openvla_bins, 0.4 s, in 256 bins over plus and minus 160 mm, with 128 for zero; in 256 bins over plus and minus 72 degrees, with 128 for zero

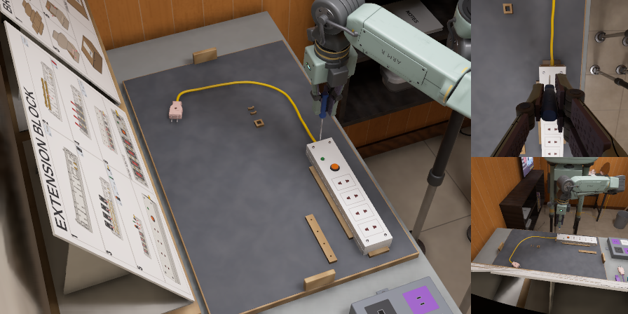R 174 -105 1331, 0 60 80, 95 -26 19, 14. Base. Camera 1124, -2 -65 -76

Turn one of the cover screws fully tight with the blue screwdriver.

136 125 128 126 73 63 11 128 128 128
